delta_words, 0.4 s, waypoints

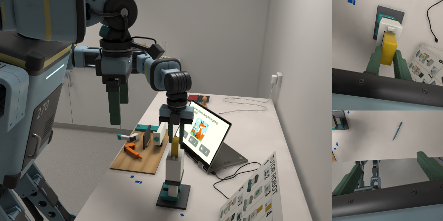R -99 266 647, 0 100 0, -2 0 -100, 110. L 42 514 967, 0 100 0, 98 0 -19, 24. Base. Camera 757, 1 39 92, 100 -1 0

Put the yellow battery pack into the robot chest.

R right 0 L down 22 close 24 B500500500
